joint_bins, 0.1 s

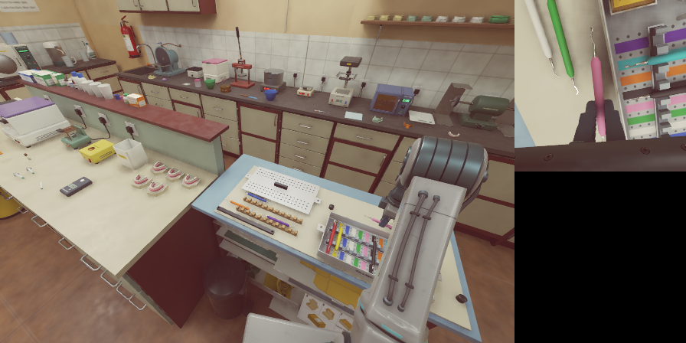R joints 18 43 -10 93 10 45 -98, 562 -239 65, 0 0 -100, -91 42 0, 10. Torso joints 553. Base. Camera 7 165 725, 75 14 -64, 18 -98 0

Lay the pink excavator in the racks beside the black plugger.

126 126 126 131 130 127 136 0 128 128 128 128
